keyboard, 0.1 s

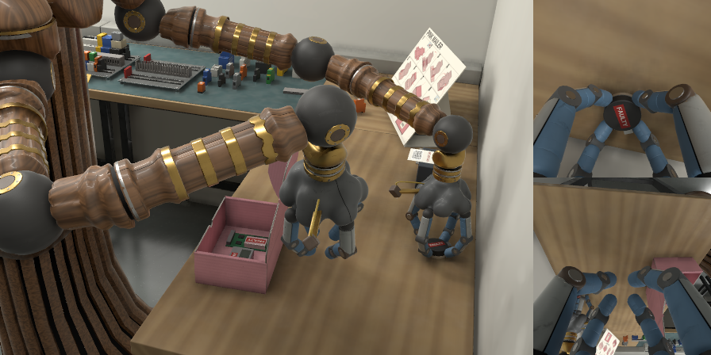R 108 591 854, 8 94 34, -54 -25 80, 30, tips 0 -25 179, 25 0 179, 0 25 179, -25 0 179. L 416 834 1194, 3 100 -1, -71 3 71, 48, tips 0 33 179, 32 0 179, 0 -34 179, -35 1 178. Base. Camera 1707, 1 49 87, 100 -2 0

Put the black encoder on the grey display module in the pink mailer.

R> x1 L> a3 r15 w1 x15
